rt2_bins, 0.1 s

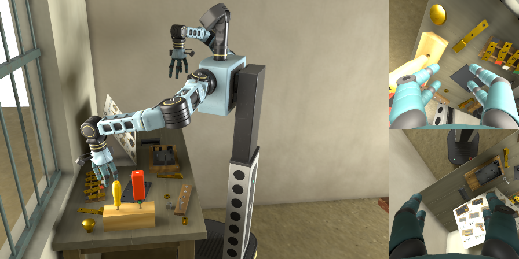R 325 -126 423, 0 0 -100, 0 100 0, 112, tips 19 -66 131, 19 66 131, -19 66 131, -19 -66 131. L 301 576 164, -11 -8 -99, 88 -47 -6, 52, tips 19 35 131, 19 -34 131, -19 -34 131, -19 34 131. Base. Camera -387 1404 830, 34 -85 -40, -92 -38 2

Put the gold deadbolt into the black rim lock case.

0 128 128 128 128 128 128 0 128 128 128 128 128 128 128 128 128 128 128 128 131 128 116 125 127 153 134 128 128 128 128 128 128 128 128 128 128 128 128 128 128 128
